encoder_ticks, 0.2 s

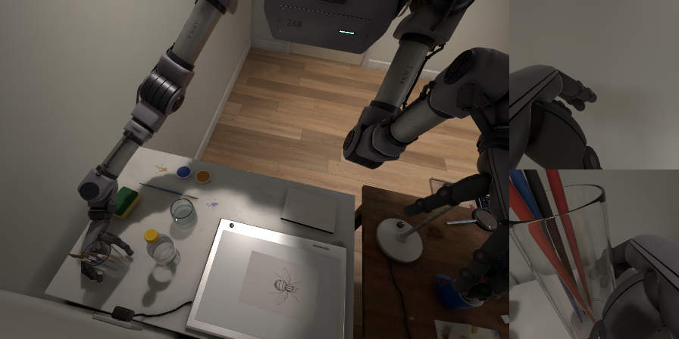R joints 31 25 32 84 -33 -20, 610 -428 35, 35 61 -71, 87 -50 0, 81, tips 15 -1 124, 25 95 125, 5 95 125, -11 40 66, -27 37 59. L joints 34 -9 130 2 -103 25, 553 192 501, 39 -43 -82, -91 -28 -30, 96, tips 15 12 123, 26 -105 124, 5 -106 125, -16 -106 122, -40 -102 103. Torso joints 765. Base. Camera 716 -35 821, -56 -8 -83, -22 97 6
2401,2331,2417,3003,1667,1824,81,15,-1,124,25,95,125,5,95,125,-11,40,66,-27,37,59,2437,1948,3525,2074,875,2337,96,15,12,123,26,-105,124,5,-106,125,-16,-106,122,-40,-102,103,765,0,0,2048

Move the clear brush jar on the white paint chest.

2401,2331,2418,3003,1667,1825,81,15,-1,124,25,95,125,5,95,125,-11,40,66,-27,37,60,2437,1948,3525,2074,875,2337,96,15,12,123,26,-105,124,5,-106,125,-16,-106,122,-40,-102,103,765,0,0,2048
